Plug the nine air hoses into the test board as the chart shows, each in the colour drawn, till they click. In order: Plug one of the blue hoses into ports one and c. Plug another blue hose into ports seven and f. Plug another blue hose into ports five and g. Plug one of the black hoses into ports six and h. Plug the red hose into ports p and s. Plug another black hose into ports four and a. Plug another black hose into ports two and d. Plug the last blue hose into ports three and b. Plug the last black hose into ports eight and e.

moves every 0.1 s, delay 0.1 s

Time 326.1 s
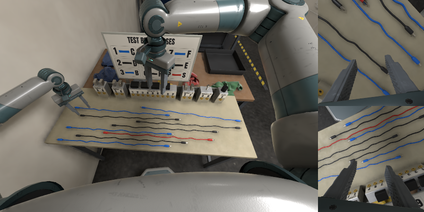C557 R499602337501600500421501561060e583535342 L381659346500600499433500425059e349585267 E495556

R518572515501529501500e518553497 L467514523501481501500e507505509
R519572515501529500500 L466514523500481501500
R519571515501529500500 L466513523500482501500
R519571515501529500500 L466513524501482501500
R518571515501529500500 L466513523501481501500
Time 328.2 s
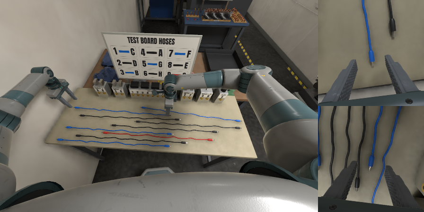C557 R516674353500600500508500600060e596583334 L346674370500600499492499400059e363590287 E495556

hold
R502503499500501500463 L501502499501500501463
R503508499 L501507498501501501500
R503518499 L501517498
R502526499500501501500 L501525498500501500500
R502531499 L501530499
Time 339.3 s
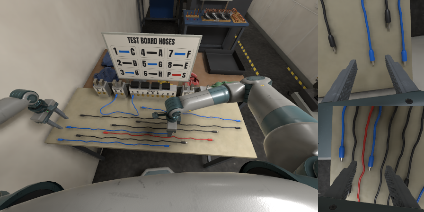C556 R518674318500600500506500600055e600592329 L348674330500600500493500400060e342582248 E495556

R503524500 L500524497
R502533500 L500533498
R501536499 L501535499
R501532499 L501530499
R502521499 L501520499
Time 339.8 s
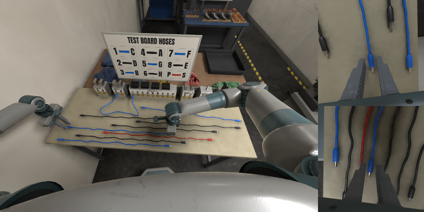C556 R518686318501600500506500600021e600597326 L347686329500600499493499400023e344587250 E495556

R501510499
L501502499
R501503498
hold
R501503498500501501479 L501499500501500500477
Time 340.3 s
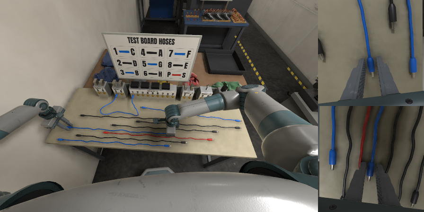C556 R518689318501600500506500600021e600600325 L347690330500600499493499400023e345590251 E495556

hold
hold
hold
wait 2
R501496499 L501493499
R502489500 L501485500
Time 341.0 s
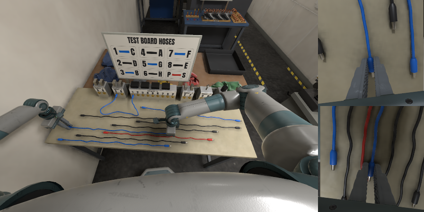C556 R518689318500600499507501600012e600600325 L347690330500600500493500400012e345590250 E495556

R502473505e502483509 L501470504
R503458511e503472514 L502458511e496484507
R504446523500498500500 L507447522500501500500e498485516
R506442533500496500500 L514442532499503500500e503489526
R509442541500494500500 L525443539499506500500
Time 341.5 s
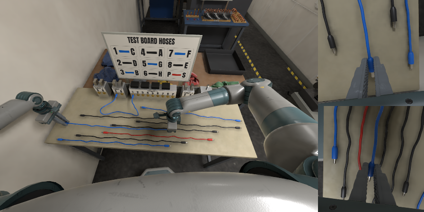C556 R519677322500600500507500600012e602592328 L348677333500600501493501400012e343585251 E495556

R511447544500491499500 L535447542500509500500
R514455545500488499500 L546456542500511500500
R516464545500486500500 L553464542500514500500
R517476546500485500500 L558476543500515500500
R518486548500484500500 L561486544500517500500
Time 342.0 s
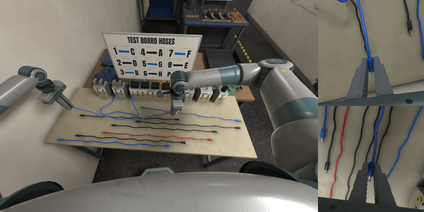C557 R523655341500600500492500600012e607573332 L363656351500600500479500402012e348584267 E495556

R518494546501483500500 L565494542500517501500
R519497543501482500500 L568497538501518501500e537509550
R519499531501480500500 L572498527501519500500e534507542
R520499519501479500500 L574498515501521500500
R519499507501478500500 L577498503500522500500
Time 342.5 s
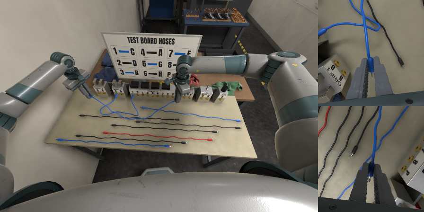C557 R531652360500600500466500594012e609568332 L391653368499600500454500411012e362589288 E495556

R519499501501478500500 L578498497500522500500
R519499498500478500500 L578498494500522499500
R519499498500478500500 L578499494500522499500
R519499498499478500500 L578500494500522499500e538507529
R518499498500478500500 L578500494500522499500
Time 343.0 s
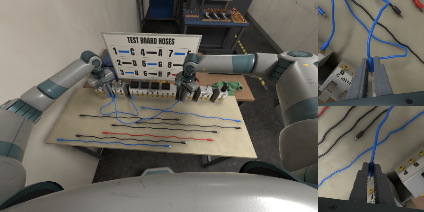C557 R539652362500600500437500578012e615566329 L425653369499600501428500431012e375593300 E495556

R518500497500478500500 L577499493500522499500
R518499497500478500500 L577499493500522499500
R518499498500478500500 L577498493500522500500
R518498498500478500500e510493494 L578499493500522500500
R518499498500478499500 L577499494500522500500
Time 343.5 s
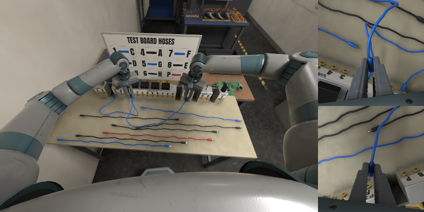C557 R546652361500600500415500552012e621564325 L458653367500600500409500459012e394596312 E495556

R518500499500478499500 L577501496500522499500e559498524
R518508504500479500500 L575507500500522499500e562497522
R517517510500480500500 L572516506501521499500e565498518
R516531518500482500500 L563530514501518499500
R513542523500485500500 L552541521501514499500
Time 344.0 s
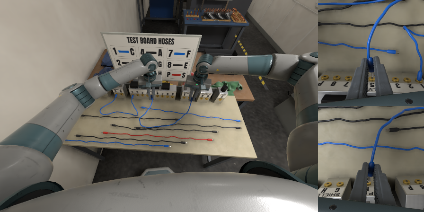C557 R554654363500600500402500522012e625563322 L492655366500600499400500492012e420596322 E495556

R509547525500490500500 L534548523501509499500
R505546523501494499500 L519547522502505499500
R501536516 L507538516
R500524509 L501526510502501500500
R499512503 L498513504
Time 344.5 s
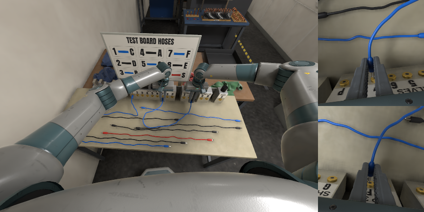C557 R558674372500600499400500507012e619572324 L507674375500600499400500506012e440599322 E495556

hold
hold
L499499499
hold
hold
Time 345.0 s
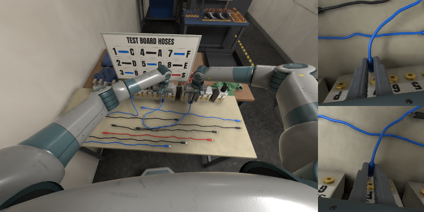C557 R559677374500600500400500507012e618574324 L507678377500600501400500507012e442600321 E495556

R499498499
R498498499 L498499499
R497497499 L497499499
hold
hold
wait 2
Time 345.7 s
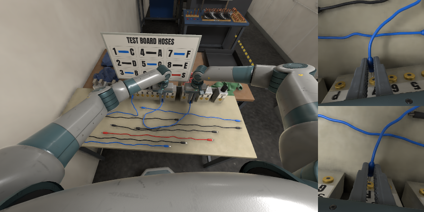C557 R558677374500600500400500507012e618574325 L507678377500600501400500507012e442600321 E495556

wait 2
R499499500 L499498500
R499500503 L499499502
R499500506 L499499506
R499500509 L499499509
R499499511 L500498511
R499498511 L500498511500500500500
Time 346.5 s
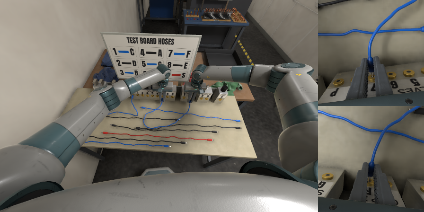C557 R558677376500600500400500507012e617574325 L507678380500600500400500507012e443600322 E495556

R500498512 L500498512
R500499512 L500498511
R500499511 L500499510
hold
hold
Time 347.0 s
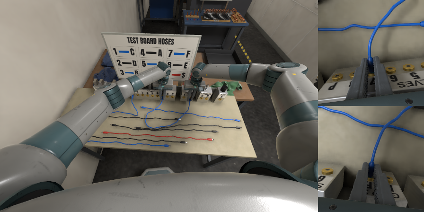C556 R558677381500600498400500507012e614575328 L507678384500600499400500507012e449598324 E495556

hold
R500499502 L500499502
R499499499502500501514 L499499499502500500514
R499499498 L499499498
hold
hold
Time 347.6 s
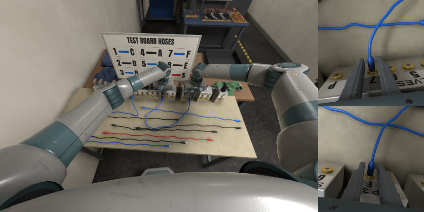C557 R558677380500600499400500507026e615575327 L507678383499600500400499507026e448598323 E495556

R499496496 L499496496
R499491495 L499492495
R500485494 L499486494
R504476489500503499500 L497476490500497499500e487492506
R510470484500506500500 L493469487500494499500e480492505
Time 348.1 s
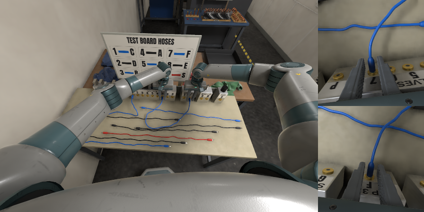C557 R558675378499600500400499507026e616574326 L507676382500600501400500507026e446598323 E495556

R524475480500514500500 L487475487500486500500e478496502
R538485477500522500534 L482485489499479500534
R550495475499529500500e537493471 L478495491499473500500
R556499475499532500500e538494467 L476499493499471500500
R557500475499532500500e537494465 L475500493500470500500
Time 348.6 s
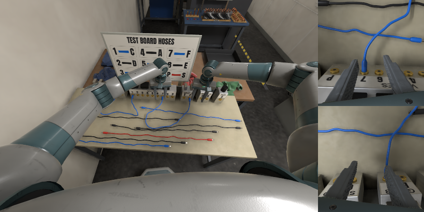C557 R570667371500600501405500530060e630568318 L502668377500600501401500484060e435597323 E495556

R556499475500532500500e535496463 L474500492500470500500
R556498475500533500500e533495462 L474499492500469500500
R557498475500533500500e531494461 L474499492500469500500
R558499474500533500500e528493462 L474499493500469500500
R557499475500532500500 L475499493500470500500
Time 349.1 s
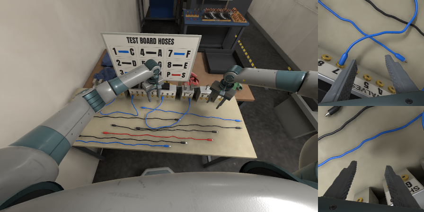C557 R595667360500600500431500572060e646565300 L491668375500600500419500441060e425602319 E495556

R557499475499533500500 L474499493500470500500
R557500475499533500500 L475501492500470500500
R557504475500533500500 L474504493500469500500
R556508475500532499500 L475508493500470500500
R551513477500529499500 L476511493499472500500
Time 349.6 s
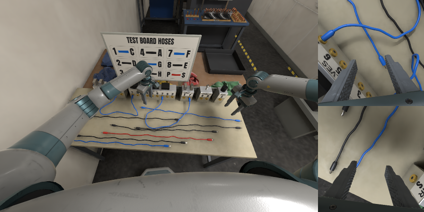C557 R621668350499600500474500597060e657562282 L480668372500600501454500411060e417608314 E495556

R544515480500525500500 L480513494500476500500e490510490
R533513485500518500500 L485512496500482500500
R522508490500512500500 L490508497500489500500
R511503495500506499500 L495504498500495500500
L497501498500498500500
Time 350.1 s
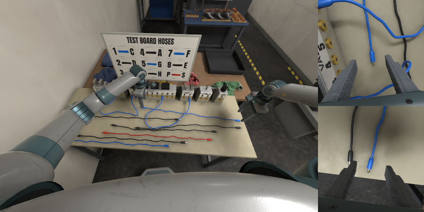C557 R639673342499600500509500600060e661561273 L472673370500600500487500401060e412612310 E495556

hold
hold
hold
R499503499500502500463 L499503499500501500463
R499508500500503500500 L498508498500503500500
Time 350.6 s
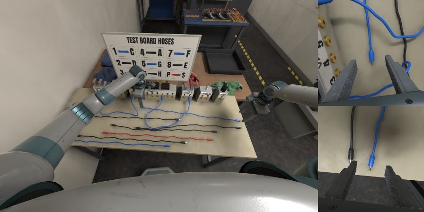C557 R640674342500600500511500599060e661561273 L472674370500600500488500401059e412612309 E495556

R500517500500504500500 L498518498
R500525500501503500500 L498526498500503500500
R500531499 L499531499
R499531499e492512516 L499531499
R499525499 L499525499501501500500
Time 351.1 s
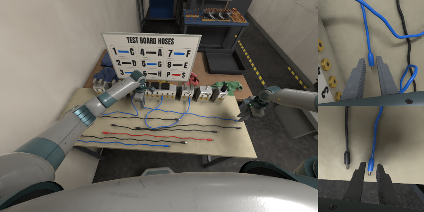C557 R640684342500600500516500599023e659564276 L471683370500600499485499401023e413615308 E495556

R499516499 L499517499
R499508499 L499508499
hold
hold
hold
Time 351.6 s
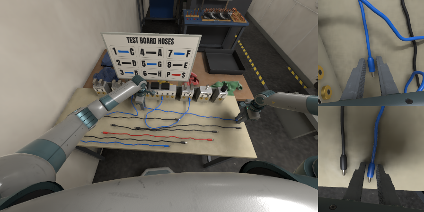C557 R640690342500600500516500599023e657567279 L471690370499600500484500401023e415618306 E495556

R499498499500501500477 L499499499500500499477
hold
hold
hold
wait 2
R499493499 L499494498
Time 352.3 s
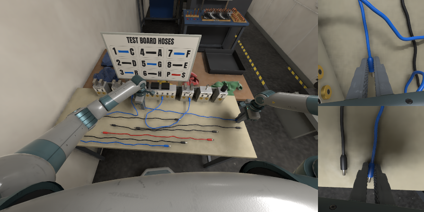C557 R640690342500600500516500599012e657567279 L471690370500600500484500401012e414618306 E495556

R499485499500499500500 L499486498
R496471500500497500500 L500471498500502500500
R492458500500494500500 L501458498500505500500e494483511
R483445501500488500500 L503445497500510500500e493477516
R476438502500482500500 L504438495500516500500e493473518
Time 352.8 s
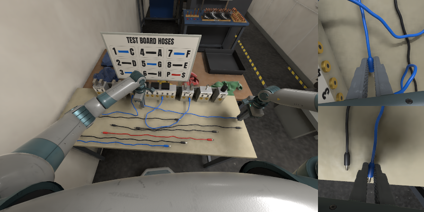C557 R639680343500600501512499599012e659564276 L472680369500600501480501402012e412616307 E495556

R468441504499476500500 L506441493499521500500e495474518
R464449505499473500500 L508449492499525500500
R460467506499470500500 L509467492499527500500
R459482506500469500500 L509482492499528500500
R458494506500468500500 L509494491500528500500
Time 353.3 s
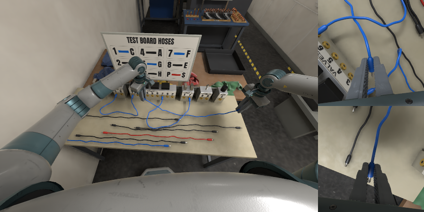C557 R625658345500600500474500597012e661557274 L475658367500600500449500414012e409605314 E495556

R459497505500469500500 L510498491500527500500
R458498505500469500500 L510499491500527500500
R459498505500469500500 L509498491499528499500
R459499506500469500500e485503530 L509498491499528499500
R459499506500469501500 L508499491500528499500
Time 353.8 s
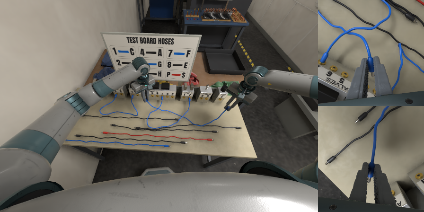C557 R607658348500600500432500573012e656560284 L480657364500600500418500443012e410602316 E495556

R458499506500469501500 L509499491500527500500
R458499507500469500500 L509500492500527500500e504491506
R459504513500469500500 L510504499500528500500
R461511521500470500500 L510511508500527500500
R466524534500473500500 L510524522500524499500
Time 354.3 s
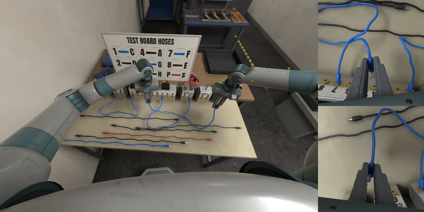C557 R589659352500600500406500534012e649562297 L484659362500600500402500482012e411600318 E495556

R472534543501477500500 L509535532500520499500
R482539544501484500500 L507539536500514500500
R491538537501491500500 L504538534501508500500
R497529525 L502529524
R500519514 L500520514
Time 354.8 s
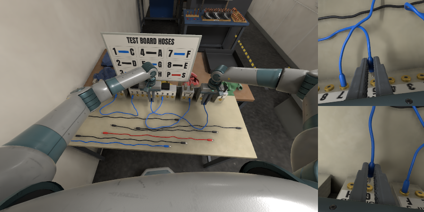C557 R580674369499600499400499507012e635570312 L488674375500600498400500506012e422600319 E495556

R500509506 L499509506
hold
hold
L499500499
hold
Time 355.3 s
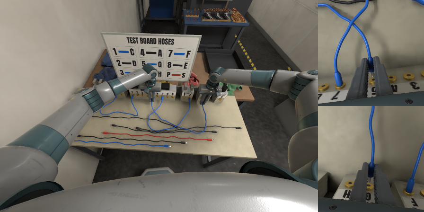C557 R580678372499600500400499507012e631573314 L488678378500600500400500506012e425601320 E495556

hold
hold
R499498501 L499499500
R499498504 L499499502
R499498508 L499499506
R499499510 L500498510
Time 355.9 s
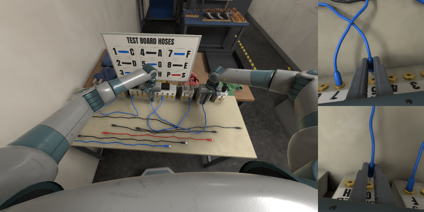C557 R580678373499600500400499507012e631573315 L488678379500600500400500506012e426601320 E495556

R500499512 L501498512
R500498512 L501498512
R500497512 L500499511
R500497512 L500499511
L500499510
